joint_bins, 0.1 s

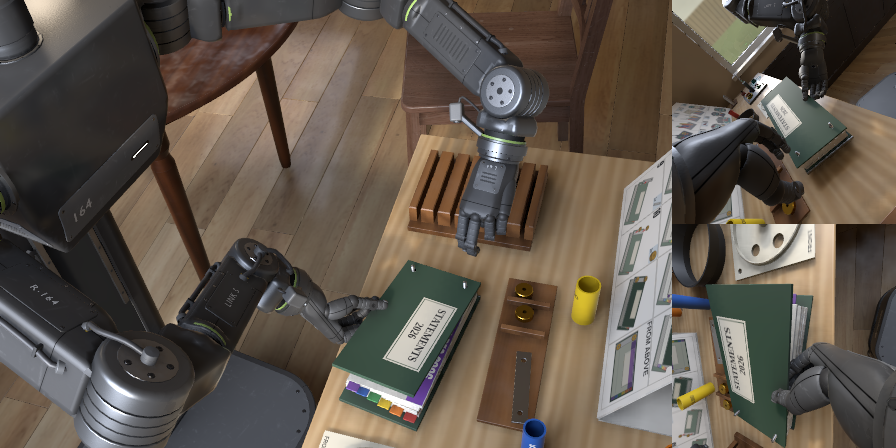R joints 77 13 -122 114 10 -67 -104, 444 82 58, 69 71 -15, 15 -34 -93, 0, tips 13 33 104, 17 45 105, 3 43 105, -10 35 100, -23 41 92. L joints 78 51 -91 81 120 -64 -72, 532 221 108, 0 0 -100, 0 100 0, 37, tips 13 -15 104, 19 -64 105, 5 -64 106, -8 -34 56, -18 -33 50. Torso joints 688. Base. Camera 778 -466 915, -39 57 -72, 88 46 -12

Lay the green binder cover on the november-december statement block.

128 128 128 128 128 128 128 0 128 128 128 128 128 128 128 128 128 128 128 128 128 128 128 123 129 126 134 124 135 130 118 128 128 128 128 128 128 128 128 128 128 128 128 128 128 128 128 128 128 128
